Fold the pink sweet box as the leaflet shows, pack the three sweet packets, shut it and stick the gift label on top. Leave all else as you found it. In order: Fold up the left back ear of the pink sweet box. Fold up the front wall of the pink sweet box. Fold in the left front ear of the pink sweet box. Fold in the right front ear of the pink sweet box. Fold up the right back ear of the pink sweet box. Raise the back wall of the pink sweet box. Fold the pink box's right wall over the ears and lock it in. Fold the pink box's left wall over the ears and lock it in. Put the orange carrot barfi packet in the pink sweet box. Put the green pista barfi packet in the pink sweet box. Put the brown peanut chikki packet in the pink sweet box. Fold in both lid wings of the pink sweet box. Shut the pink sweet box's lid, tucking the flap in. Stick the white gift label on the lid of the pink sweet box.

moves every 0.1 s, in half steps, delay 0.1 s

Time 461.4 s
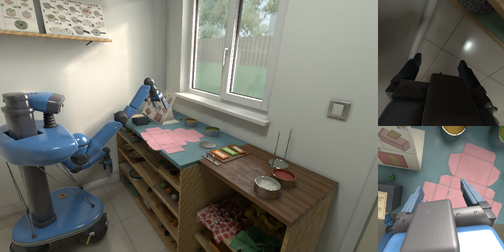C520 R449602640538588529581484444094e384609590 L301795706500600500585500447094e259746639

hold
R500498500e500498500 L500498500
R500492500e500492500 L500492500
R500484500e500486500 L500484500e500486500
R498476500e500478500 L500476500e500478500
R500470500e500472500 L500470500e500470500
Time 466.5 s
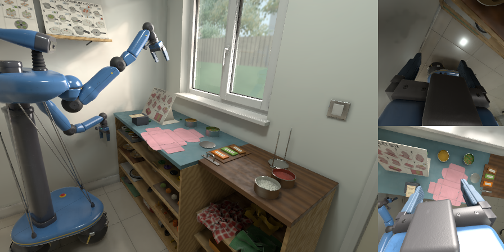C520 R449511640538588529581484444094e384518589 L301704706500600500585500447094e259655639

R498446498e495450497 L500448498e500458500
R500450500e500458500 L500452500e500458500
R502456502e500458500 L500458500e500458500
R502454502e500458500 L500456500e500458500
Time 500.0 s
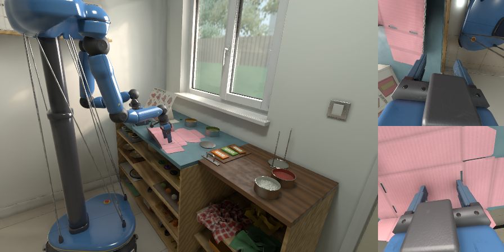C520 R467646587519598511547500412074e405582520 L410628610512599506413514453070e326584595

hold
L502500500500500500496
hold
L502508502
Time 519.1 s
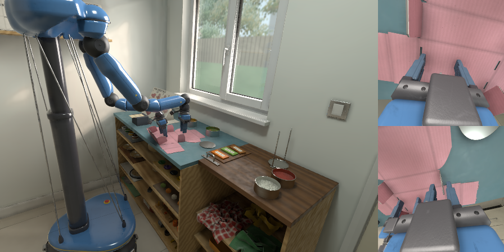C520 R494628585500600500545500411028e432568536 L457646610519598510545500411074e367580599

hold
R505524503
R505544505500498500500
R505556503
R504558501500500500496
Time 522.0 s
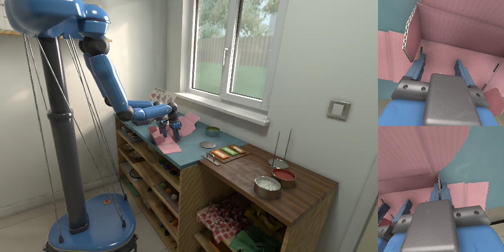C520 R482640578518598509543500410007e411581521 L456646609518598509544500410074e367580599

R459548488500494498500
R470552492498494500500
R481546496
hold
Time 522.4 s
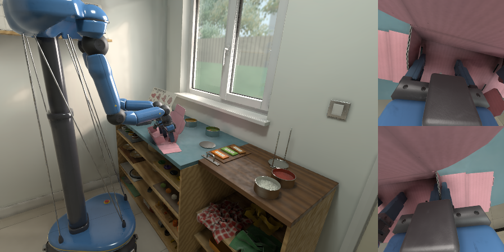C520 R475643575524596512543500410007e403583515 L456646609519598509544500410074e367580599

hold
hold
hold
hold
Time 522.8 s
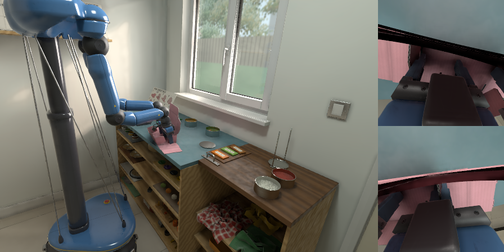C520 R474646574523597511544500410007e402583514 L456646609519598509545500411074e367580599

L499502504500500502495
L495480505
R503516504 L495448507
L493426507500500498495
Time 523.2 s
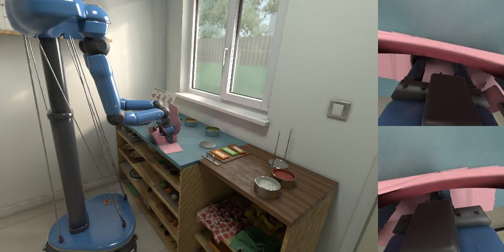C520 R474646575522597512545500411007e403584514 L455643610518598510545500411069e366581599

L489426508504500491500
L489440515509500482495
L489464518513500475500
L488484523516498470495
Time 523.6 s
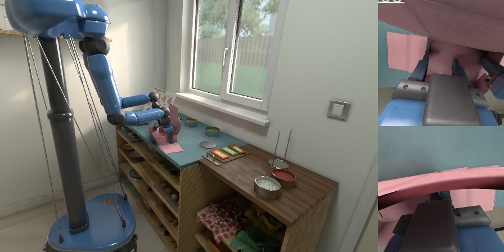C520 R474646575522597512545500411007e403583515 L453628613528595514545500411059e359582599

L488494521516500468500
L488496521516500468495
L488494521516500468500
L488498521516500468495
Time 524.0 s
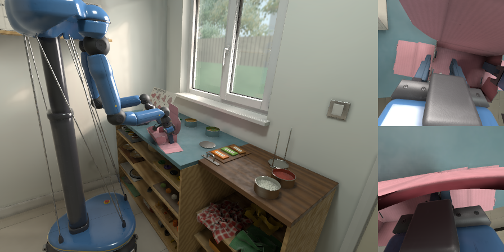C520 R474646575522597512545500411007e403583515 L450626617550583525545500411049e343585597

L489522517513500475500
L494548511509500482495
L499562506504500491500
L500564502502500498495
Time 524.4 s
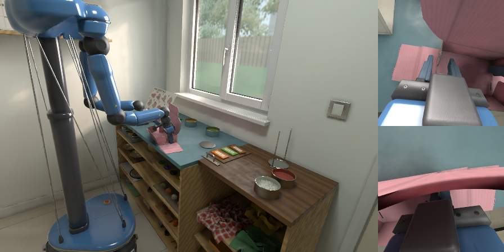C520 R474646575522597512545500411007e403583515 L447633620563571532545500411039e332585597

L502552500
L500538500500500500495
L505524503
L509514506
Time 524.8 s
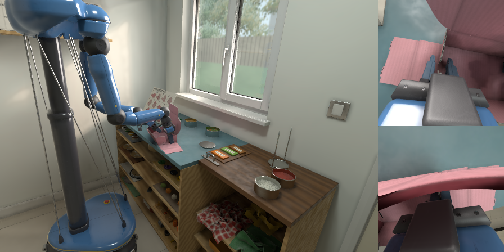C520 R474646575522597512545500411007e403583515 L448642620563570532545500411029e332585597

L514514507
L517514511
L517514511
L514514509
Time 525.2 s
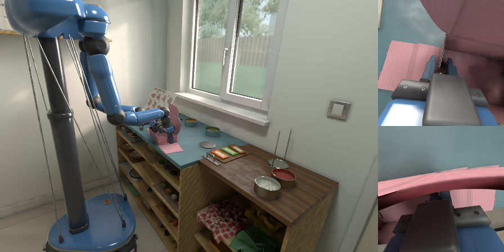C520 R474646575522597512545500411007e403583515 L451643622563571532545500411029e337585597

L512512508
L507512507502498498495
hold
hold
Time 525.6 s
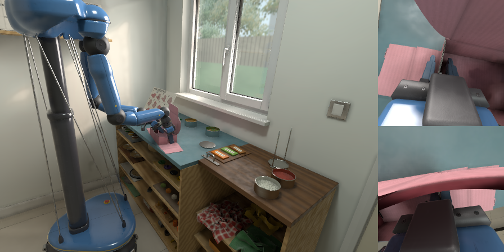C520 R474646575522597512545500411007e403583515 L453644623563571532545500411029e339585597

hold
hold
L500508502502500500495
hold
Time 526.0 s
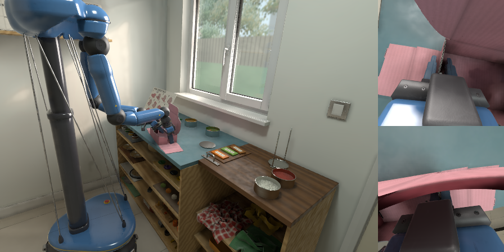C520 R474646575522597512545500411007e403583515 L453644623562571532545500411019e339585597

L500508502500500498495
hold
L501508504502498498496
hold
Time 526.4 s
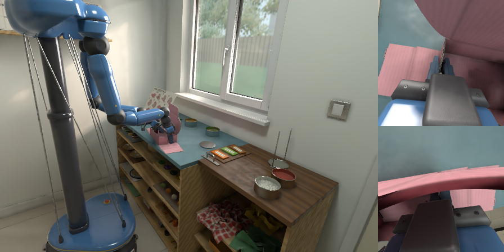C520 R474646575522597512545500411007e403583515 L453644623563571532545500411011e339585597

L500510502502500498497
hold
L500510502500500500497
hold
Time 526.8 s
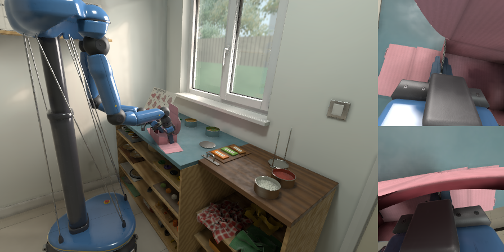C520 R474646575522597512545500411007e403583515 L453644623563571532545500411007e339585597

hold
hold
hold
R498514498498500502517
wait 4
R501514494
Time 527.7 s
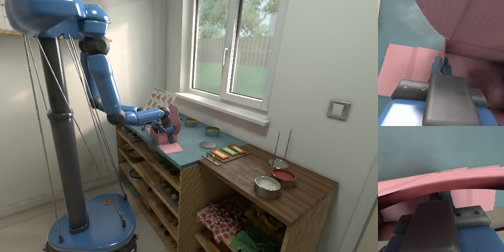C520 R474646576522597512545501411023e403583515 L453644623563571531545499411007e339585597

hold
hold
R500504492
R500486490
